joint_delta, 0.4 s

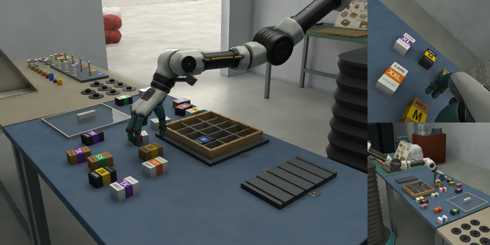R joints 49 17 43 20 -57 -14, 657 -394 63, 0 0 -100, 100 0 0, 71, tips 15 4 124, 24 89 126, 7 90 125, -10 40 66, -22 39 59. Torso joints 421. Base. Camera 1205 411 499, -60 -71 -38, -76 65 -2

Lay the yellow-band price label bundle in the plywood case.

R524493403508570470501t500500500i500500500m500500500r500500500l500500500 B500500500
